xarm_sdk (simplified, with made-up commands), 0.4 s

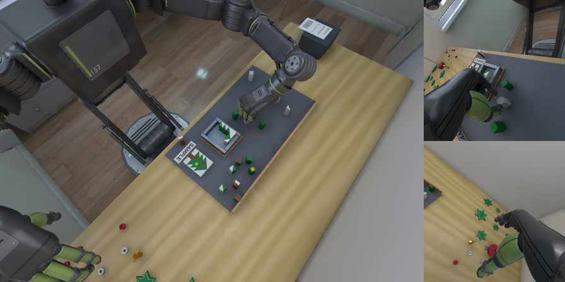R 479 -335 274, 0 0 -100, 100 0 0, 96, tips 15 -12 123, 21 106 124, 4 106 125, -13 107 122, -28 104 102. L 519 191 68, 1 -1 -100, 56 83 0, 10, tips 15 -29 125, 15 -65 126, 7 -43 74, -10 -40 66, -21 -39 59. Base. Camera 673 -151 672, -28 28 -92, 77 64 -4
right.set_servo_cartesian([478.8, -334.8, 274.0, -179.9, -0.1, 89.9])
right.set_gripper_position(850)
right.move_thumb(14.9, -12.0, 123.1)
right.move_index(21.1, 105.6, 124.2)
right.move_middle(3.9, 106.3, 125.3)
right.move_ring(-12.5, 106.7, 121.6)
right.move_little(-28.1, 104.4, 102.2)
left.set_servo_cartesian([518.6, 191.4, 67.7, -179.8, 1.1, 145.7])
left.set_gripper_position(91)
left.move_thumb(14.6, -28.9, 124.8)
left.move_index(15.1, -65.2, 126.0)
left.move_middle(6.6, -43.1, 74.0)
left.move_ring(-9.8, -40.1, 65.8)
left.move_little(-21.1, -38.9, 59.5)
base.move(0.0, 0.0, 0.0)

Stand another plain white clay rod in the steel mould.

right.set_servo_cartesian([479.1, -335.0, 273.8, -179.9, -0.1, 89.9])
left.set_servo_cartesian([518.7, 189.5, 55.4, -180.1, 0.3, 145.2])
left.set_gripper_position(93)
left.move_thumb(14.5, -29.0, 124.8)
left.move_index(15.0, -65.0, 126.0)
left.move_middle(6.5, -43.2, 74.2)
left.move_ring(-9.8, -40.0, 65.5)
left.move_little(-20.8, -38.9, 59.4)
